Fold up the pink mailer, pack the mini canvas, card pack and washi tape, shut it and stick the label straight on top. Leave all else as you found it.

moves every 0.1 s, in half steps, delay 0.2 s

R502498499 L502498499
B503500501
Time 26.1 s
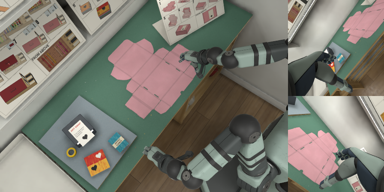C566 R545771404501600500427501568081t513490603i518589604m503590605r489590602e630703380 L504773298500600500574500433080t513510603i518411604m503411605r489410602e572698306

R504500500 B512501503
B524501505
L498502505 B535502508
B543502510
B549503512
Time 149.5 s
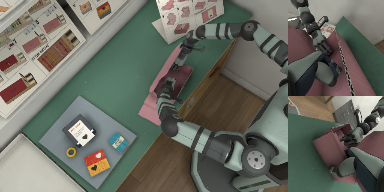C566 R537827435479597511454500411011t511529604i517552605m503552605r489551602e612745432 L525829404505598518473518406000t518463568i515463603m505463562r491466556e520739321

Li499493502
Rt506539474
hold
L501522491i498490503
Li498489503
hold
Li498491503
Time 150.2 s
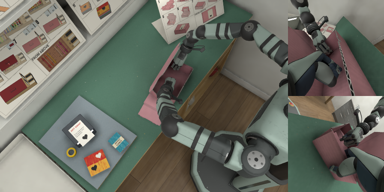C566 R537827436479597511454500411008t512530604i518551605m505551605r490550602e612745432 L525829404505598518473518406000t518464568i515463603m505463562r491466556e520739321

Rt506537476i498478489m499490495r500496499
Rt504531483i499482492m499492497r500497499
R500498496501500502500t503525488i498486495m500494498r500498499 Li498489503
R500496496503502514500t502522490i497488495m500496498
R501494497504502526500t501519492i496489496m500497498r500499500 Li498488503
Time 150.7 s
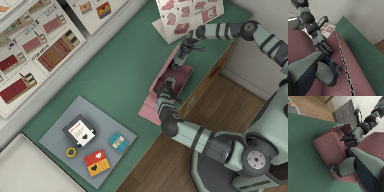C566 R537827436479597511454500411008t512530604i521551605m503550605r490550602e613745432 L525828404505598518473518406000t518463568i515463603m505463562r491466556e520739321

R499490498505502535500t501517494i499491497m500497499r500499500
R496488500506504536500t501516494i499492497 Li497486504
R495486498502504533500t501515495i500493498m500498499 Li498489504
R497490499495504532500t500515495i500494498e547534510 Li497485504
R497492499485502527500t500514495 Li497487503
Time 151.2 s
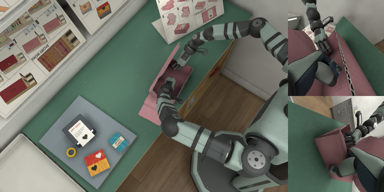C566 R536826436457589516452492412010t513528604i517550605m503551605r490550602e626749439 L525828404505598518473518405000t518463568i515462603m505463562r491466556e520739321

R500498500476500520500t499514495i499496499m500499500 Li498488503
R500504500477500513500
R500512500486500508500i500497499
R499520498
R499528496 Li498488503
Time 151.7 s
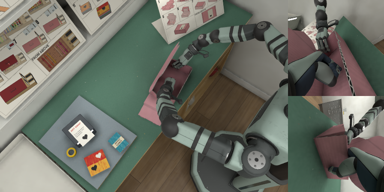C566 R536825436441581505454471416010t512527604i517549605m503551605r490552603e631757438 L525829404505598518473518405000t518463568i515461604m505463562r491466556e520739321

R499536496497500499500 Li497487503
R499542496
R501542497t504512497i500495499m500497499
R501542497
hold
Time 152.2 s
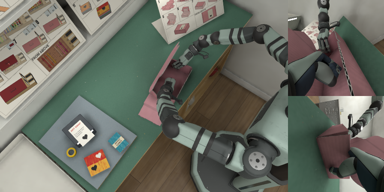C566 R536826436439579504455469417010t510528604i518550605m503552606r490553603e630759437 L525828403504598518473518405000t518463568i514459605m505463562r491466556e520740321

hold
R501546497
R501552497 Li498490502
R501552497
hold
Li498490502
